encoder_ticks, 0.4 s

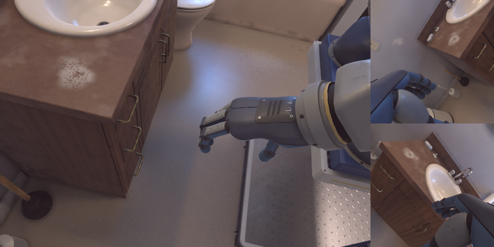R joints 4 -18 -2 146 12 15 -17, 503 -145 993, 0 0 -100, 100 0 0, 81, tips 13 -10 103, 18 89 104, 3 90 105, -11 90 102. L joints 26 -1 -17 126 48 38 -86, 537 330 1022, 3 3 -100, -99 14 -3, 61, tips 13 -2 104, 18 -75 105, 3 -77 105, -11 -78 102. Torso joints 456. Camera 601 516 1338, 3 -53 -85, -97 -21 9
2094,1844,2024,3711,2183,2222,1858,81,13,-10,103,18,89,104,3,90,105,-11,90,102,2348,2031,1855,3478,2593,2485,1066,61,13,-2,104,18,-75,105,3,-77,105,-11,-78,102,456

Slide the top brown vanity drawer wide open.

2094,1844,2024,3711,2183,2222,1858,81,13,-10,103,18,89,104,3,90,105,-11,90,102,2334,2109,1873,3518,2780,2542,594,35,13,-15,104,18,-66,105,3,-70,105,-10,-69,102,456
